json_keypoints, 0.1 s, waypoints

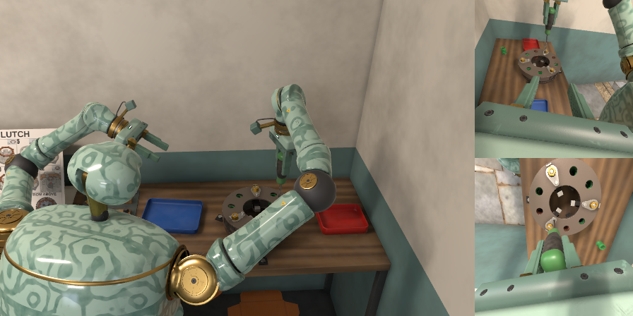R 540 -340 269, 0 1 -100, 81 59 0, 29. L 488 11 286, 1 -91 -42, -100 0 -1, 52. Base. Camera -514 -491 991, 81 22 -55, 27 -96 2
{"right": {"points": [540.2, -341.2, 389.3, 520.4, -354.8, 269.2, 559.8, -325.9, 269.4]}, "left": {"points": [487.5, 120.3, 336.5, 451.9, 11.3, 285.9, 524.2, 11.5, 286.3]}, "base": [0.0, 0.0, 0.000]}

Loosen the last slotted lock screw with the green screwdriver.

{"right": {"points": [540.0, -340.1, 393.6, 525.0, -351.7, 273.5, 556.6, -329.0, 273.7]}, "left": {"points": [487.5, 119.8, 336.6, 451.9, 10.8, 285.9, 524.2, 11.0, 286.4]}, "base": [-0.1, -0.1, 0.000]}
